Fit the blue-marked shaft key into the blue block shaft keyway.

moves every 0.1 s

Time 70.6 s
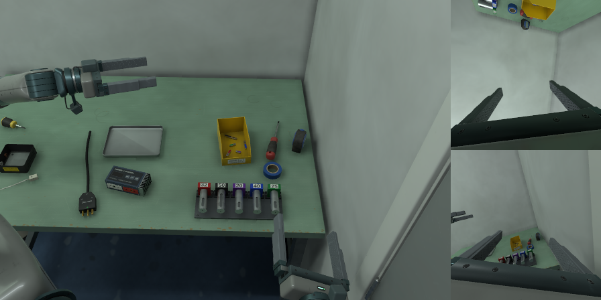C547 R548697375504507600591542494128e504763286 L455665474595507532468521592128e321698481

R499499499 L499499499500500500486
L500500499499500500500
L502502500496501501500
L506505501492501502500
L510509503486502503500
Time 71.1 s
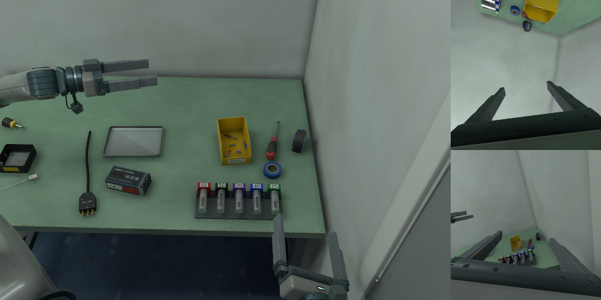C547 R548697375504507600591542493128e504763286 L456666474595510530468525591114e322698481

L513513504482502503500
L516516504478502504500
L517518505476501505500
L518518505475501506485
L518518504475500506500
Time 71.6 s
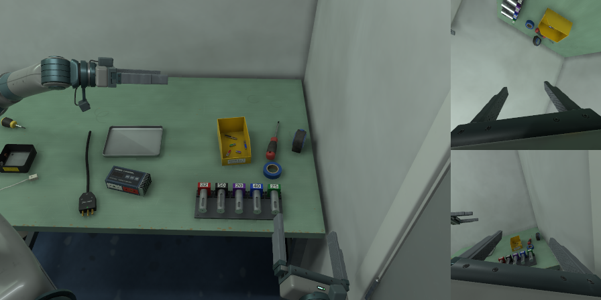C547 R548697375504507600591542493128e504763286 L463673477594524523468550580099e328698483

L518518504475500506500
L518520504475499506500
L518520505475498506485
L518520504476497507500
L517520504476496507500
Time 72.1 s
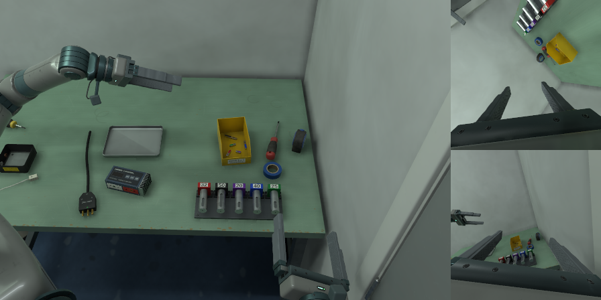C547 R548697375504507600591542493128e504763286 L471681479591539514461572558084e337699484

L518521503476495508500
L518521503476494508500
L518522504477493508500
L518522503477492508486
L518523503478491508500
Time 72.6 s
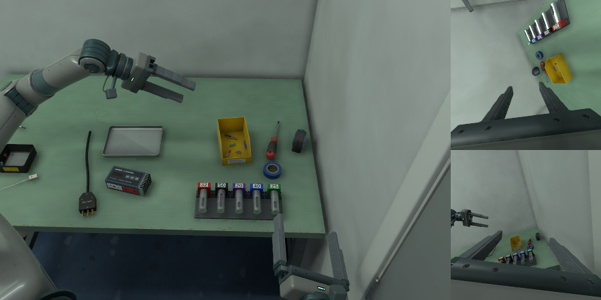C547 R548697375504507600591542493128e504763286 L478689480586551507450581531071e348700485

L518523503478490509500
L518524503478489509500
L518524503479488509485
L518525503480487509500
L518525503481486509500
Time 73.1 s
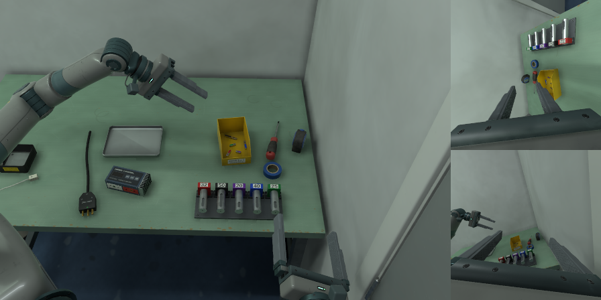C547 R548697375504507600591542493128e504763286 L486700482577563502437577494055e360701485

L519525503481485510500
L518526503482484510490
L519527502483483510500
L518527502484482509500
L518527502485481509500
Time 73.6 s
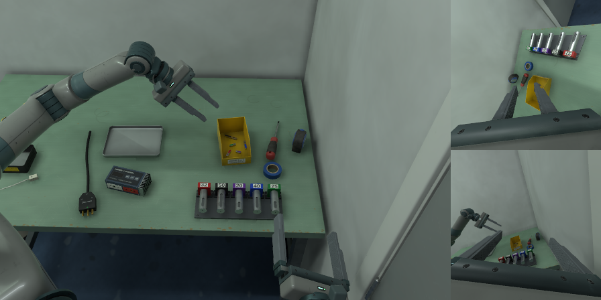C547 R548697375504507600591542493128e504763286 L494711483568574501432563461045e373702483

L518528502487481509500
L518528502488480509500
L518528501489479509500
L517529501490478509500
L517529501491477508500
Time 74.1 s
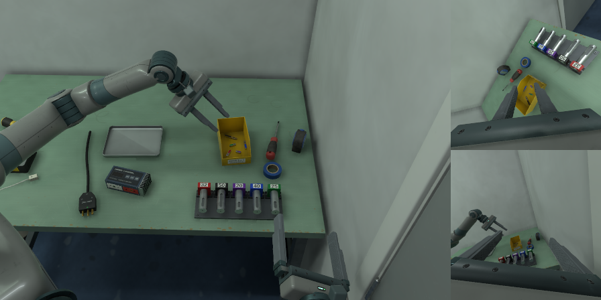C547 R548697375504507600591542493128e504763286 L502723484557582505441545434045e385703480

L517530501492476507500
L517529501493476506500
L517529501495475506500
L517529501497475505500
L516528500498476505500
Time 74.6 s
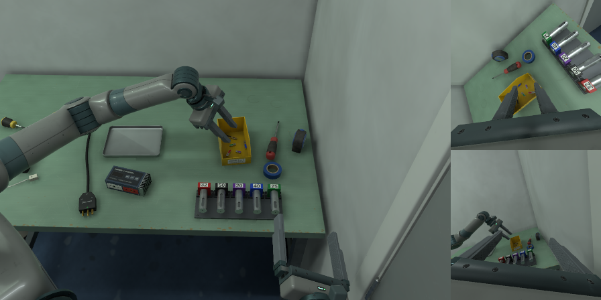C547 R548697375504507600591542493128e504763286 L509736485546588516464534413045e397706474

L514527500499477503500
L511522500499481502500
L508516500500485501500
L504510500500491501500
L502505500
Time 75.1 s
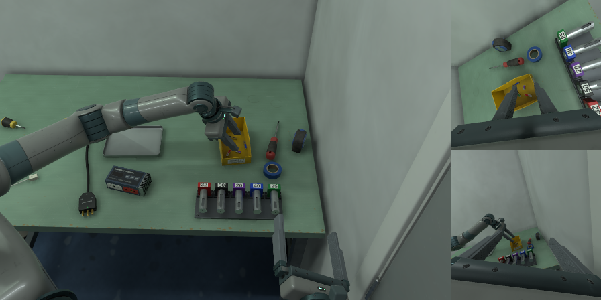C547 R548697375504507600591542494128e504763286 L514743485538589524483533407045e406708469

L500501500500498500500
hold
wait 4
L498498500
L497498500
hold
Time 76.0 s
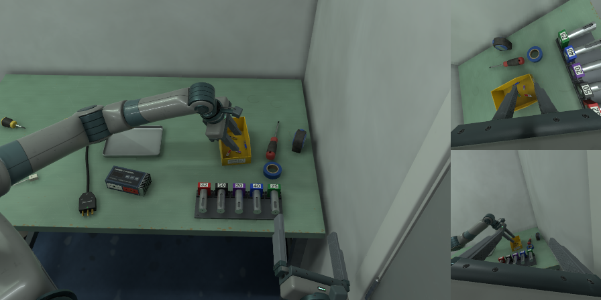C547 R548697375504507600591542494128e504763286 L514744485538589525484533407045e406708468

hold
hold
L499500500500500500495
L499502500499499500500
L499506499496497499500
L500512499492494499500
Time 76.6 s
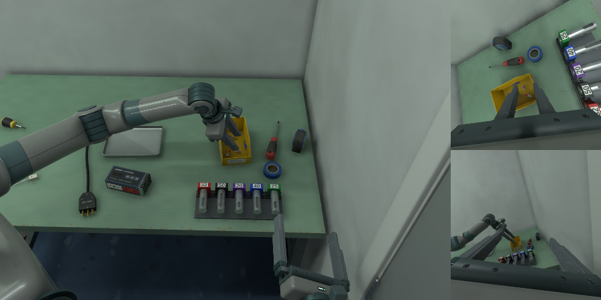C547 R548697375504507600591542494128e504763286 L514744485538589524485532406040e406709468

L501519498489491498500
L502525498486488498500
L502529497484486498500
L502532498483486498500
L502532498484487499494
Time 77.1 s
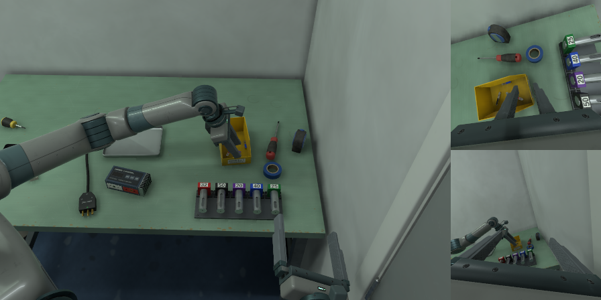C547 R548697375504507600591542494128e504763286 L515754484537592512501513401040e408714465

L501530499488489499500
L501526498491492499496
L500519499
L499513499
L498506500499499500500
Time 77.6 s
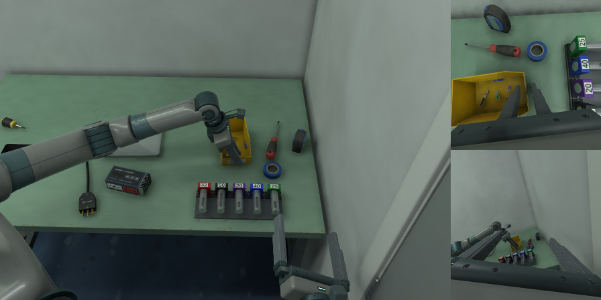C547 R548697375504507600591542494128e504763286 L515765483537593505511500401030e409719462

hold
L499499500
L499499500500500500470
hold
hold
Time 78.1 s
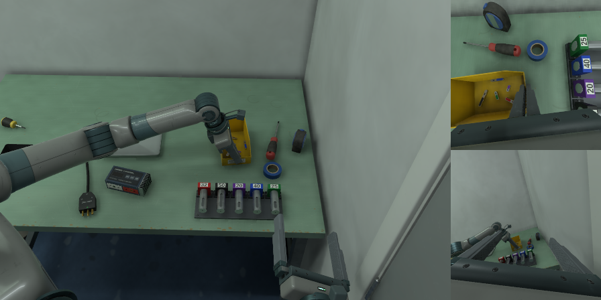C547 R548697375504507600591542494128e504763286 L515765483537593504512500401002e409719462

hold
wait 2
L497499498
L494499496
L489499492
L485499489
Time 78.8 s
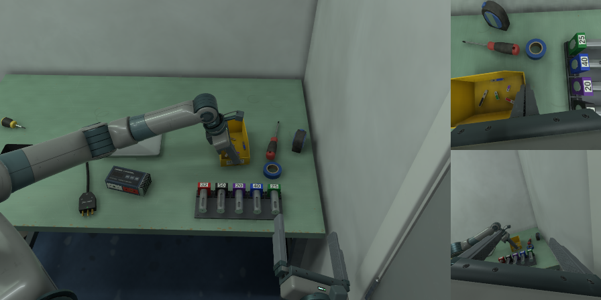C547 R548697375504507600591542494128e504763286 L514765482537593505512500401002e407720463

L483499487
L483499487
L485499489
L488499492500500500534
hold
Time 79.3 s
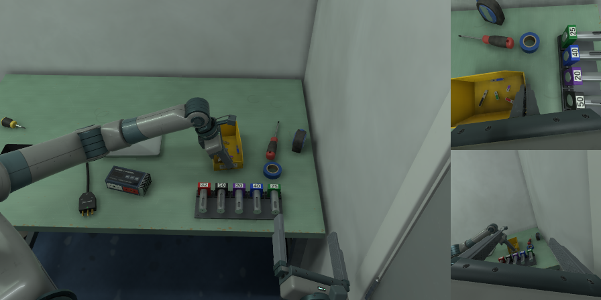C547 R548697375504507600591542494128e504763286 L508765478537593505512500401019e402724464

hold
L498499499
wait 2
L499494501500500500510
L499489503
L499480509
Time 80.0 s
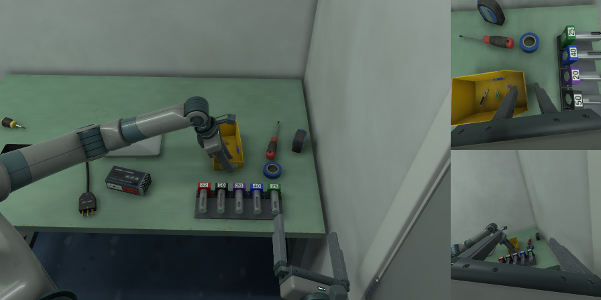C547 R548697375504507600591542494128e504763286 L508764478537593505512500401046e401724465

L500473516
L501467527
L502464536
L502467540
L502472539
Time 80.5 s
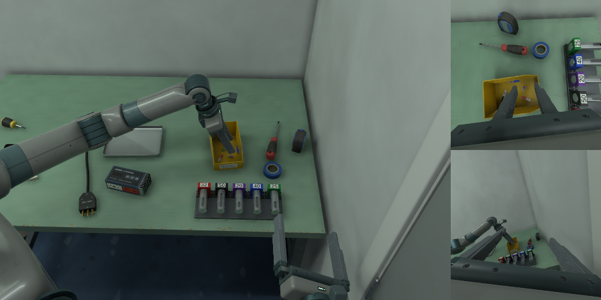C547 R548697375504507600591542494128e504763286 L509751490537593504512500401046e404714467

L502480532
L501487523
L500493513
hold
hold
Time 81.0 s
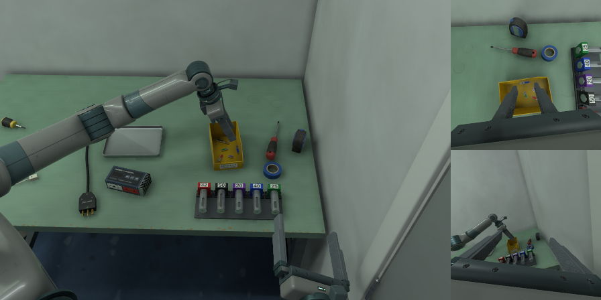C547 R548697375504507600591542494128e504763286 L510747498537593505512500401046e407708468

hold
hold
L500503500500500502500
L501508501499500504500
L503517502499500508500
L503526504498500511500
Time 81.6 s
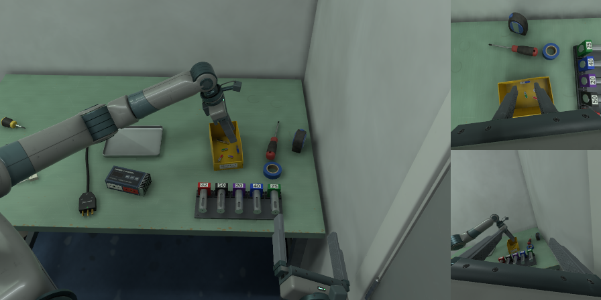C547 R548697375504507600591542493128e504763286 L510751498531595504512500401046e410706467

L504533504499500511500
L505536503499500510500
L504535502
L502530501
L500525501501499501500
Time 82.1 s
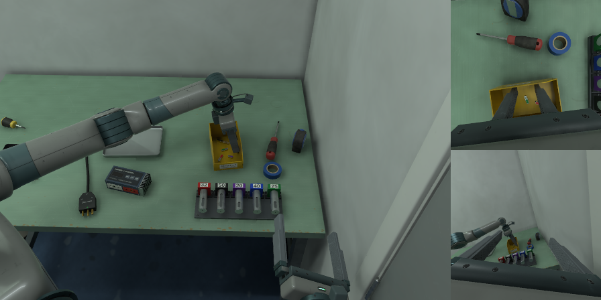C547 R548697375504507600591542494128e504763286 L513765499521598502511500401046e422702458

L499519500
L499512500
L499506499500500500500
hold
hold
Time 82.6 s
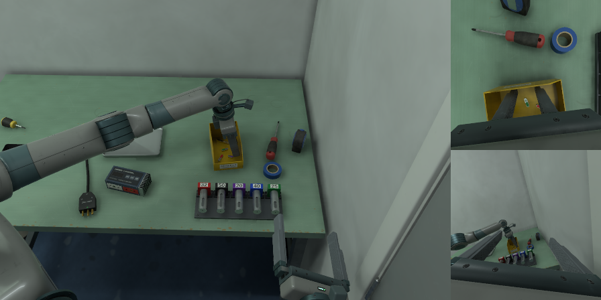C547 R548697375504507600591542494128e504763286 L513769500521598502512500401046e424704457

hold
hold
L499500499500500500482
hold
hold
L498500499
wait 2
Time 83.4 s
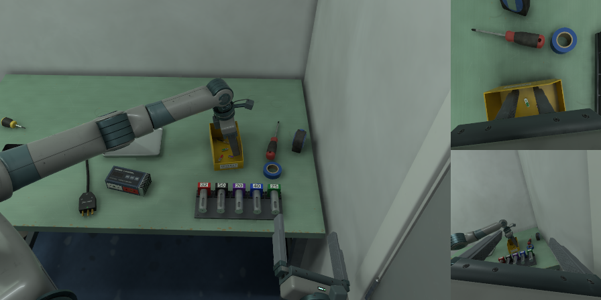C547 R548697375504507600591542494128e504763286 L513769500521598502512500401039e424703456

L497496499
L496490499
L496477499
L495462498
L495450495
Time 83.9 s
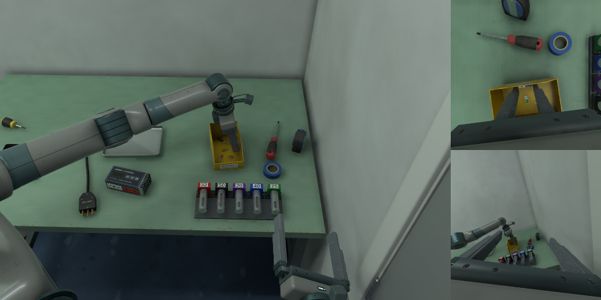C547 R548697375504507600591542494128e504763286 L513762499521598503512500401039e423702458

L496444490500501499500e493481511
L500449478501502498500e491487511
L504459464502503497500e491498508
L508473449502503496500
L512484438503504495500
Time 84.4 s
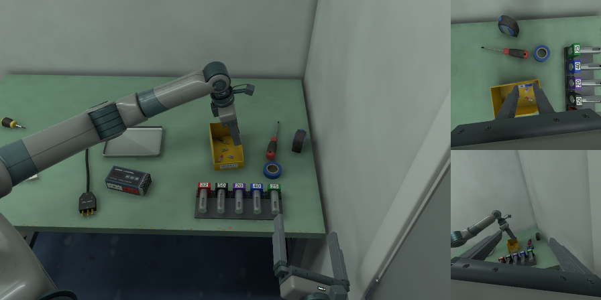C547 R548697375504507600591542494128e504763286 L514745487524597505510503401039e418700463

L513491432503504495500
L514495430503504495500
L514500430503504495500
L514504431503504495500
L514508433503504495500
